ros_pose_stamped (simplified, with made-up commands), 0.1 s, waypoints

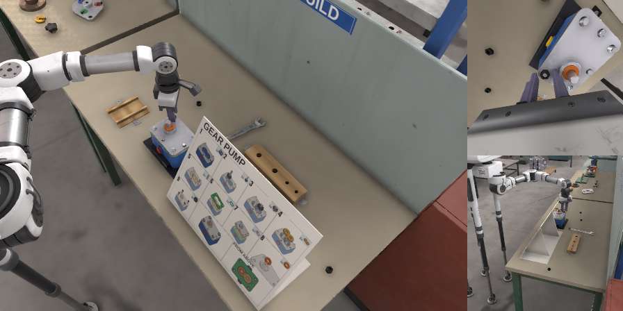R 733 190 108, 0 -1 -100, -69 -73 0, 27. Base. Camera 372 -506 998, 38 42 -82, 77 -63 3
pose: {position: {x: 0.7332, y: 0.1902, z: 0.1081}, orientation: {x: 0.929, y: -0.369, z: 0.000, w: 0.003}}
gripper: {position: 0.0274}
base: {forward: 0.0000, left: 0.0000, turn_left: 0.000}

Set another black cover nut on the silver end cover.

pose: {position: {x: 0.7328, y: 0.1907, z: 0.1095}, orientation: {x: 0.984, y: -0.178, z: 0.001, w: 0.002}}
base: {forward: -0.0004, left: 0.0006, turn_left: 0.000}
